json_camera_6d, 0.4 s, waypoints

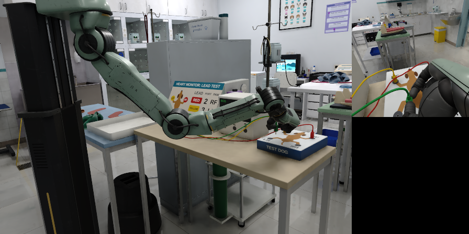R 432 50 1096, -7 60 80, 99 -9 15, 1, tips 22 41 128, 24 68 131, 8 55 74, -14 53 66. Base. Camera 436, -6 -97 -24
{"arm": {"position": [0.432, 0.050, 1.096], "rotation": [-0.158, -0.797, 0.583, 0.985, -0.086, 0.150], "gripper": 0.001, "thumb": [0.022, 0.041, 0.128], "index": [0.024, 0.068, 0.131], "middle": [0.008, 0.055, 0.074], "ring": [-0.014, 0.053, 0.066]}, "base": [0.000, 0.000, 0.000]}

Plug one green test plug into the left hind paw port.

{"arm": {"position": [0.430, 0.050, 1.100], "rotation": [-0.158, -0.796, 0.584, 0.985, -0.086, 0.149], "gripper": 0.000, "thumb": [0.024, 0.050, 0.124], "index": [0.026, 0.059, 0.126], "middle": [0.008, 0.055, 0.075], "ring": [-0.014, 0.052, 0.067]}, "base": [0.000, 0.000, 0.000]}
